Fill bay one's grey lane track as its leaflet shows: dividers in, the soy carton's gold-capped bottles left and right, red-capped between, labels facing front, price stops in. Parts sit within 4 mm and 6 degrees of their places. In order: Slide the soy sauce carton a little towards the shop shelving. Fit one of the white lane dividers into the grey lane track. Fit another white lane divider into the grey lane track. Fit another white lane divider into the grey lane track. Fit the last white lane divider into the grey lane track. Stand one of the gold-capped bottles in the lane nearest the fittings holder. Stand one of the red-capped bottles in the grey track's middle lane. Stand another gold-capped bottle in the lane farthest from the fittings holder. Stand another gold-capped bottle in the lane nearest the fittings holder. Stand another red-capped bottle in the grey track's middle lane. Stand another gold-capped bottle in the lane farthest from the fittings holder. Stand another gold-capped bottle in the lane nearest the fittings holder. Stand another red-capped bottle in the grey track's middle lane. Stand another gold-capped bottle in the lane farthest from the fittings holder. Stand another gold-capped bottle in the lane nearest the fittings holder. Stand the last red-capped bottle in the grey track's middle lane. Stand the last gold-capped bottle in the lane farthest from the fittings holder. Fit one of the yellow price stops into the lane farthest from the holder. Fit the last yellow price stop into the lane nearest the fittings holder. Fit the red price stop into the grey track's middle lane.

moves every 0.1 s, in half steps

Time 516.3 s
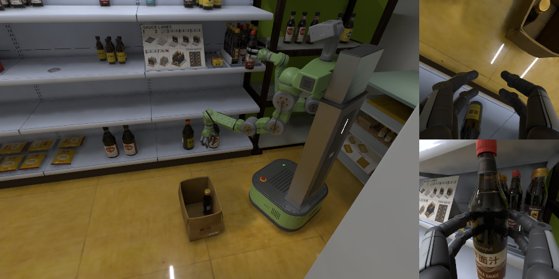C536 R573602657437500578578501563057t518465646i518538646m482538646r482465645e634675600 L503755580501600500430501429039t519528647i518473646m482472647r482527646e569685541

R518478524 L504534417498462501500
R510490510 L502534415498460501500
L504534414500460500500
L504536414500462500500
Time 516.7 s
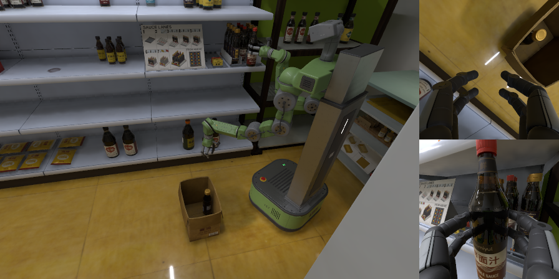C536 R575600660437500578578501563057t518465646i518538646m482538646r482465645e634673603 L503763562501600500453501411039t519528647i518473646m482472647r482527646e573689533

Re552476478 L505536412498462501500
L503534412498460501500
L503534412498460501500
L504534414498460501500
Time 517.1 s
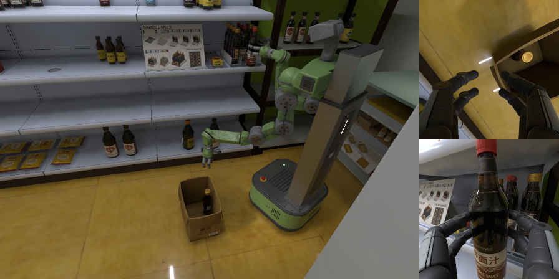C536 R575600660437500578578501563057t518465646i518538646m482538646r482465645e634673603 L503771543501600500481500402039t519528647i518473646m482472647r482527646e577692526

L505534412498460501500
L504534414498462501500
L504534414500462500500
Rt501535488i499449477m499448476r499548479 L503532419498464501500
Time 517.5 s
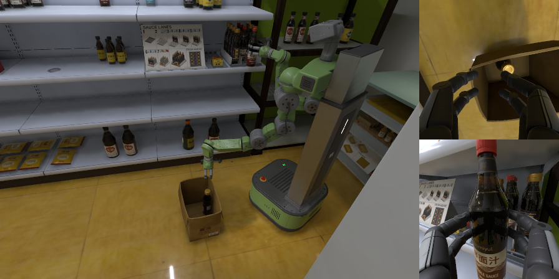C536 R575600660437500578578501563057t518465646i518538646m482538646r482465645e634673603 L504779525501600500510500400039t519528647i518473646m482472647r482527646e578694521

L503528428498466501500
L505520446498476501500
L502510465498484501500
L502504483
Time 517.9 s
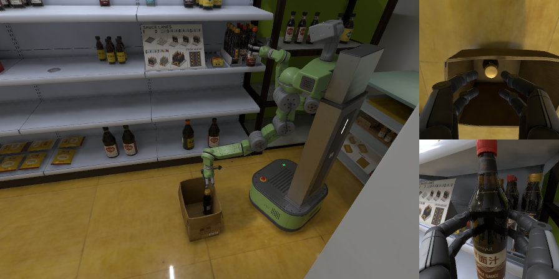C536 R575600660437500578578501563057t519465646i518538646m482538646r482465645e634673603 L505784513501600500529500404039t519528647i518473646m482472647r482527646e577695518

hold
hold
hold
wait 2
L500498500
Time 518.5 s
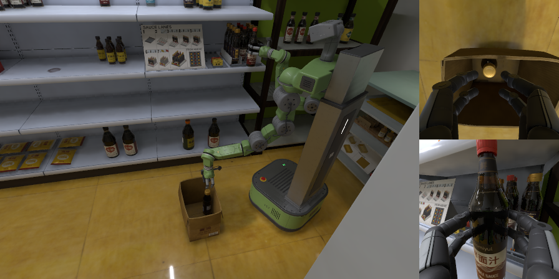C536 R575600660437500578578501563057t519465646i518538646m482538646r482465645e634673603 L505784512501600500529500404039t519528647i518473646m482472647r482527646e577695518

R504496499 L498498501
hold
hold
hold
R502496509500502500500 L502508499
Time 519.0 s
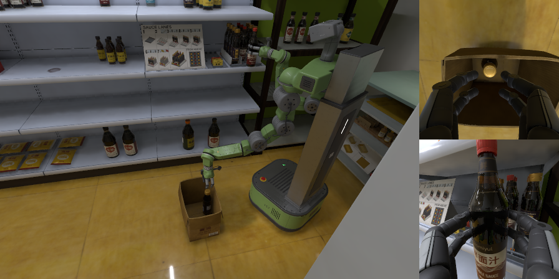C536 R575600660437500578578501563057t519465646i518538646m482538646r482465645e634673603 L504784513501600500529499404039t519528647i518473646m482472647r482527646e576695518

R498496520 L502520499501500502500
R492496538503502500500 L500536500
R486496553 L499548498
R486498568503502500500 L500550497
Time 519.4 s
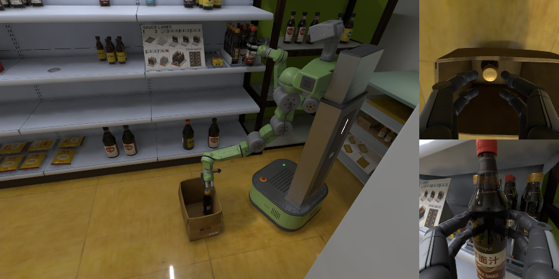C536 R573600666438500579579501562057t519465646i518538646m482538646r482465645e634673607 L504790512501600500529500404039t519528647i518473646m482472647r482527646e573696518

R486496574 L502542499500500503500
R487496573 L502536499
R490494566 L500534500
R492496550 L502528499
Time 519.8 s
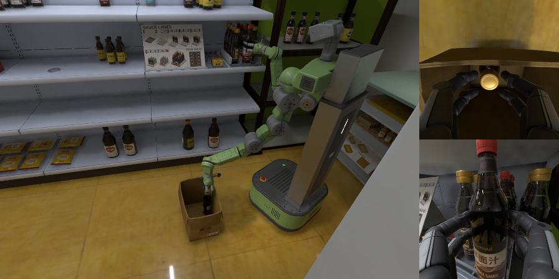C536 R569600683439499579579500561057t519465646i518538646m482538646r482465645e633670615 L504801512500600500529500404039t519528647i518473646m482472647r482527646e569697517

R495496535 L503520500
R497502528 L502510499
R499506524
R500516516
